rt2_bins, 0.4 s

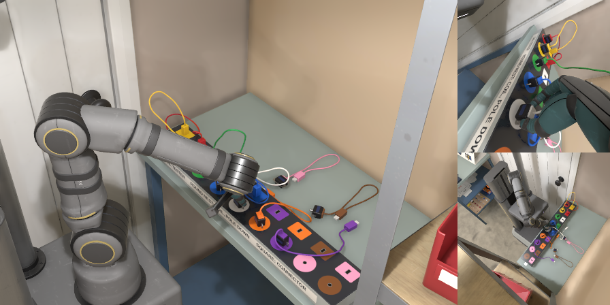R 351 -65 919, 34 -8 -94, 25 97 1, 9, tips 10 25 104, 13 56 105, 6 37 53. Base. Camera -250 -778 1838, 48 59 -65, 78 -62 1

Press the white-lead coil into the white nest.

0 127 128 133 128 127 128 218 123 103 139 123 153 138 128 128 128 128 128 128
